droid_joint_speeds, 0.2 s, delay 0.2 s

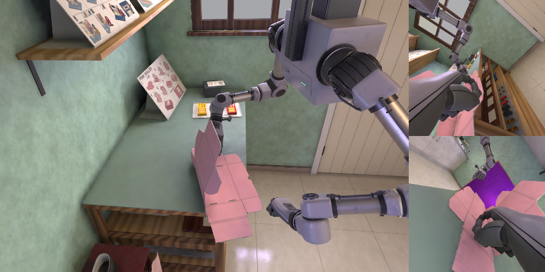R joints -19 25 111 76 -68 -95, 333 -219 820, 32 26 -91, 2 96 28, 0, tips 33 78 95, 26 110 122, 5 40 64, -11 38 58, -27 36 54. L joints -40 47 121 98 -51 -110, 217 249 844, 32 -33 -89, 11 95 -31, 0, tips 33 -78 95, 26 -111 121, 5 -41 64, -11 -38 58, -27 -36 54. Torso joints 532. Base. Camera 553 811 1653, -13 -80 -58, -98 19 -4

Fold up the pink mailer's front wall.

[0.35, -0.59, -0.11, -0.66, -0.38, -0.21, 1.00, 0.000, 0.000, 0.000, 0.000, 0.000, 0.000, 0.000, 0.000, 0.000, 0.000, 0.000, 0.000, 0.000, 0.000, 0.000, 0.00, -0.05, 0.01, -0.05, -0.03, 0.02, 1.00, 0.000, 0.000, 0.000, 0.000, 0.000, 0.000, 0.000, 0.000, 0.000, 0.000, 0.000, 0.000, 0.000, 0.000, 0.000, 0.000, -0.002, -0.001, 0.00]
